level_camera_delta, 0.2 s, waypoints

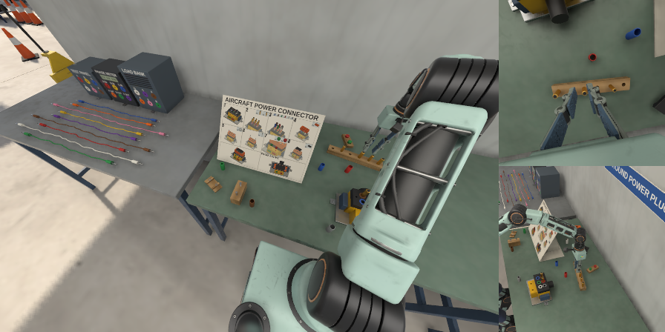R 528 536 486, -1 100 -1, -94 0 33, 26. Base. Camera 656, 0 81 59, 100 0 0

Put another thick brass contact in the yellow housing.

R509517526501500499500 B500500500
